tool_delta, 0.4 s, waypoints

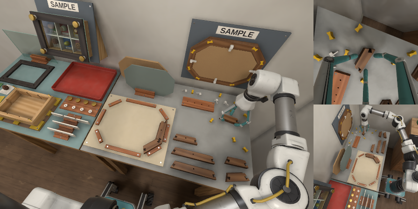R 391 709 374, 0 100 0, -42 0 -91, 59, tips 0 -36 199, 31 18 200, -31 18 200. Base. Camera 1583, 1 84 55, 100 -1 0

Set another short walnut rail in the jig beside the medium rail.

R499500506500500500499t500500500i500500500m500500500 B500500500
